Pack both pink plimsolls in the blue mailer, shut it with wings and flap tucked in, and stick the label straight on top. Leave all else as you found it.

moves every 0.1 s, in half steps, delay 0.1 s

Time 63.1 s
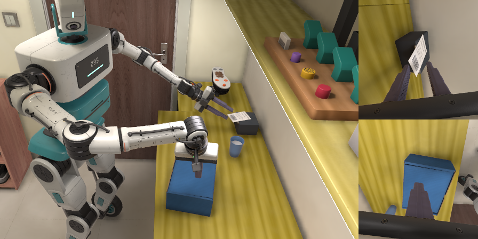C537 R528695432515595526402510518000e444632400 L579723564589541478542409503040e459676620

L509504493494488499500
L509506495492486499500
L509506495493486497500
hold
hold
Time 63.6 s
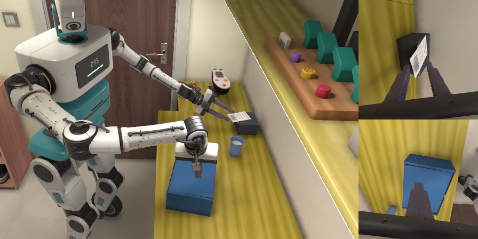C537 R528695432515595526402510518000e444632400 L581725563591538486540410514040e458684613

hold
L500500500500500500460
hold
hold
hold
hold
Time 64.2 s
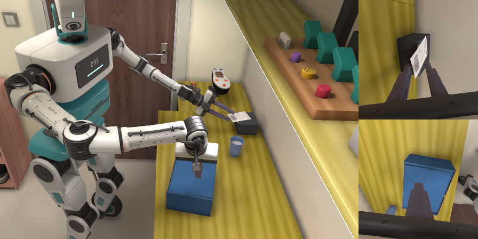C537 R528695432515595526402510518000e444632400 L581724563591538486540409514023e458684613

hold
L496504498499500502500
hold
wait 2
L496502498
L498498499
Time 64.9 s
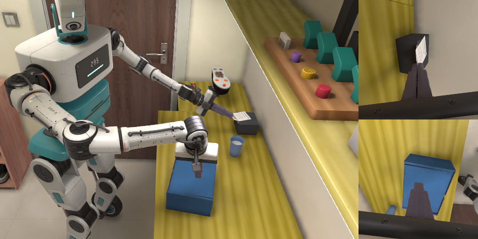C537 R528695432515595526402510518000e444632400 L582724563592538486540409514000e458684613

L498492499
L498488499
L498488499
L502488501
L502490501
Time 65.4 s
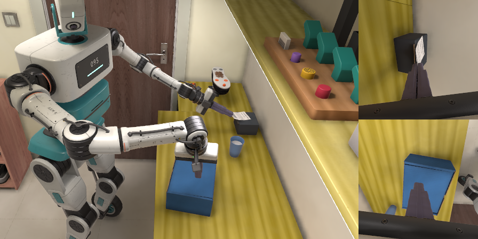C537 R528695432515595526402510518000e444632400 L581721563591538486540410514000e459682615

L502492501
hold
hold
L500498500
hold
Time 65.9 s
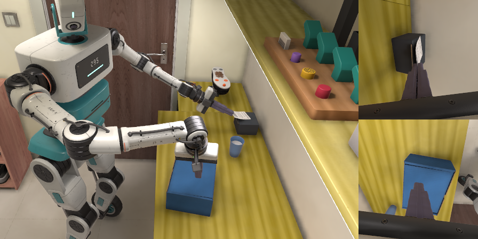C537 R528695432515595526402510518000e444632400 L582720563591539486540410514000e460681615

L500498500
L500490500
L498478499
L498460499
L496444494
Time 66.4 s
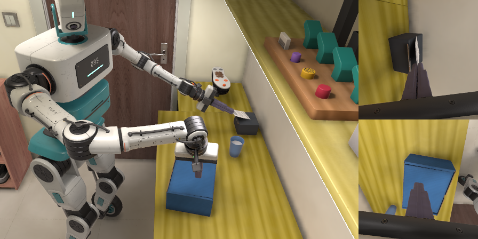C537 R528695432515595526402510518000e444632400 L581715563591538486540410514000e460679617

L488434477500504500500
L476432459500508500500
L462438436500510500500
L452448414499512502500
L444456402499514502500
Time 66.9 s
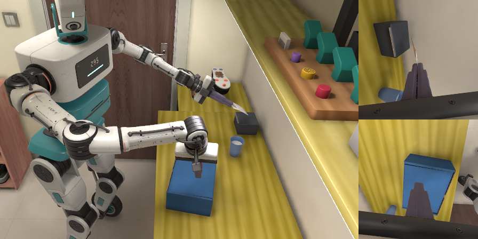C537 R528695432515595526402510518000e444632400 L573698549590539479542410511000e464673620

L441464399502516501500
L440472396500516500500
L441476394500514500500
L439482393500514500500
L439484393500516500500
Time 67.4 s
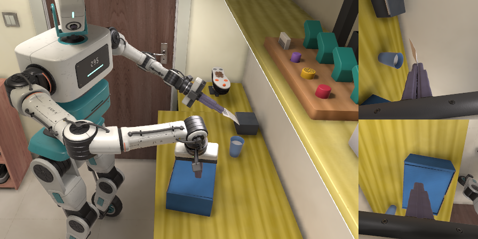C537 R528695432515595526402510518000e444632400 L557690521586540468543410505000e469681609

L439490393500516500500
L437494393498516499500
L437498393498516499500
L437500393500516500500
L437508393500514500500
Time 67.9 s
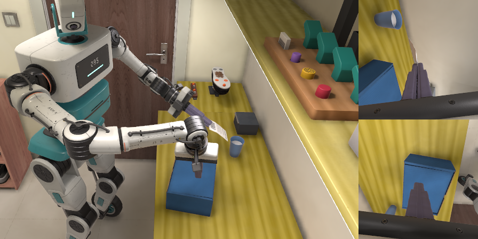C537 R528695432515595526402510518000e444632400 L540689491581539456543410499000e472691589

L436514394498514499500
L439522398498516499500
L442530401500516500500
L451534416500512500500
L462530436498510499500
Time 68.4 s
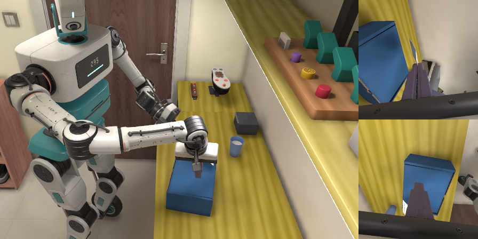C537 R528695432515595526402510518000e444632400 L524695464575538446542409494000e468697570

L477520466
hold
hold
hold
hold
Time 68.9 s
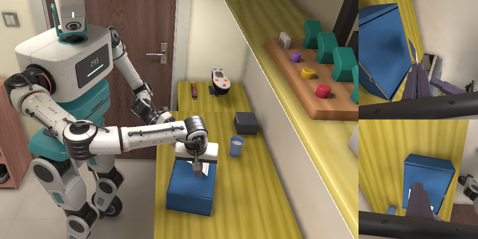C537 R528695432515595526402510518000e444632400 L522698460573538444542409493000e467698568

hold
L502500501
hold
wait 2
R503502503 L499506502
R505506509 L497514501
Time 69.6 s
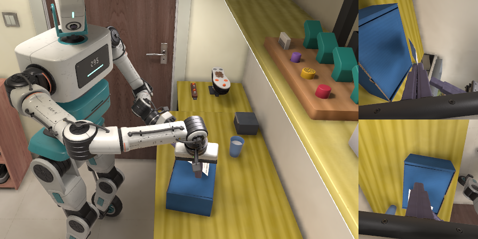C537 R528695432515595526402510518000e444632400 L522698460573538443542409493000e467698569

R508512517 L493526501
R513518521 L489534504
R515520526 L485540504
R516522529 L481542503e486506513
R516522529500498500500 L481542503
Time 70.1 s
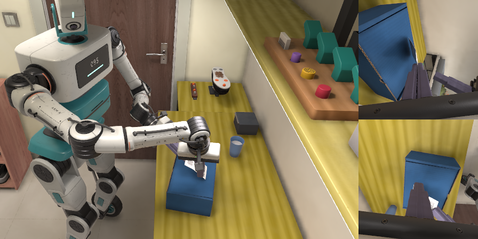C537 R531699437515595526402510518000e448635405 L519706461573538444542409493000e463700572

R516522529 L483542504
R516522529 L488536502
R514520528 L493528501
R512518523 L496516500
R510514517
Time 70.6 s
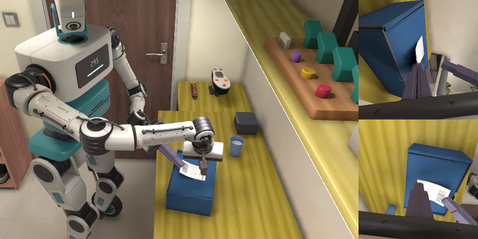C537 R535705445514595527402510517000e453638412 L516716461573538444542409493000e459702573

R507508509
hold
hold
hold
R501508509
R502520520
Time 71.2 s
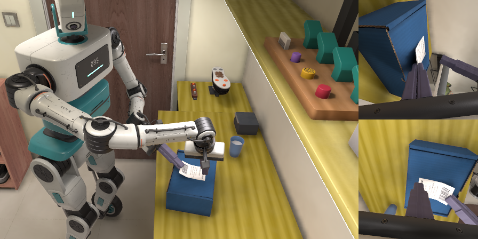C537 R536706447514595527402510517000e453638413 L516716461573538444542409493000e459702573

R502536536
R503544543
R504544537
R502538525e506514518
R502530512e502508510
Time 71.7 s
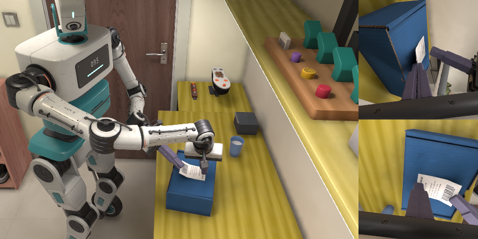C537 R537716456514595527402510517000e456644419 L516716461573538444542409493000e459702573

R500522504 L498500499500502500510
R500512500 L498500499500502500509
R500512500
hold
hold
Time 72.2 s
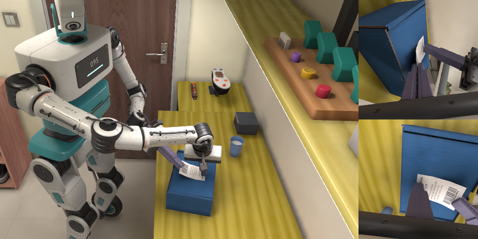C537 R537719457515595527402510517000e456644420 L515716461573538443541409493008e459702573

hold
R498510499
R494498499
R488484502
R474484504 L502498501
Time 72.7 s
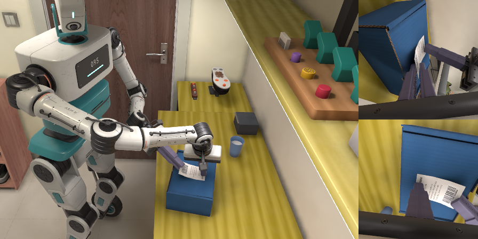C537 R536719457514595526402510517000e455644419 L516716461573538443542409493008e459702574

R465492507
R472514503 L500498500
R488526502 L500498500
R499520502
R499510502
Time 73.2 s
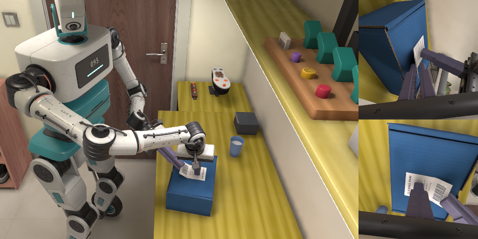C537 R531719458515595526402510517000e452644413 L515715461573538443541409493008e459702574

R495498502 L496498505
R485486504 L490494509
R471484507 L482488521501500503500
R465494507e480490470 L480484531502500505540
R474514504 L489480541502500512540
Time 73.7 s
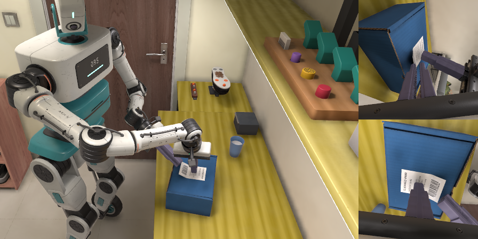C537 R527717459515595526402510517000e450643409 L513713465572539443543410492008e459702576

R490526502 L502478551504500517540
R500520500 L512476559504500521540
R500508500 L517476562505498524535
R496496500 L522478561505498524500
R488484502 L522478561505500524500
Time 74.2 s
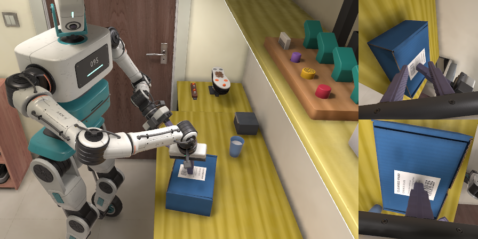C537 R524719459514595526402510517000e448644407 L515706481563555445560421490060e465695589

R475482507 L517476562504500526500
R466492507 L516476559505500524500
R474514504 L513480551505500519500
R488526502 L511484540504500517500
R497520501 L506492522
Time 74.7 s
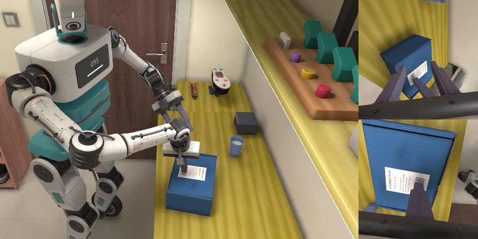C537 R518720461515595526402510517000e445644403 L519701496550569447575435487060e473685599

hold
R501500498
R500488496
R500468485e494478489
R497450472500500500540e487466479
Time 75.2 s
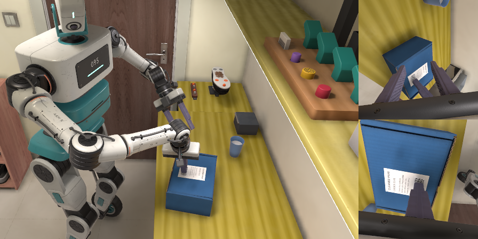C537 R518718460514595527402510517000e445644403 L519700497550569448575436486060e473684600

R496440455500500500540 L500500500
R494438437500500500540
R492440427500500500540
R492442427500500500540
R493452436500500500540
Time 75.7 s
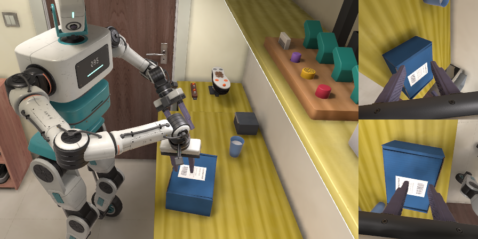C537 R516700442515595526402511518067e437635394 L519700497550569448575436486060e473684600

R496462448500500500523
R497480471
hold
hold
hold
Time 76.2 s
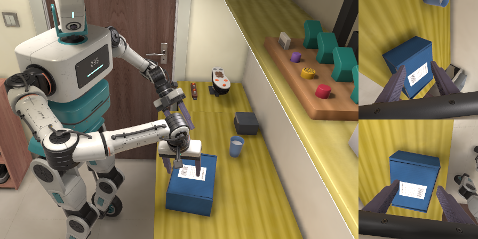C537 R515695435515595527402511518090e435633391 L519700497550569448575436486060e473684600

hold
hold
hold
L498500499
hold
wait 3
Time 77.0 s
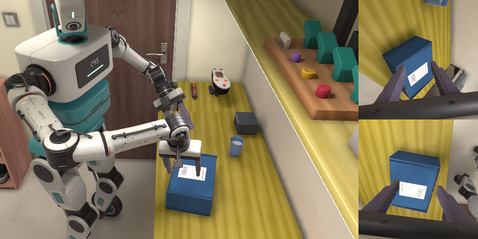C537 R515695435515595526402511518090e435633391 L519700497550569448575436486060e473684600

hold
hold
hold
hold
hold
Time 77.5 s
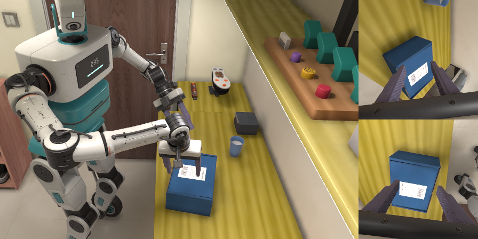C537 R515695435515595526402511518090e435633391 L519700497550569448575436486060e473684600

done
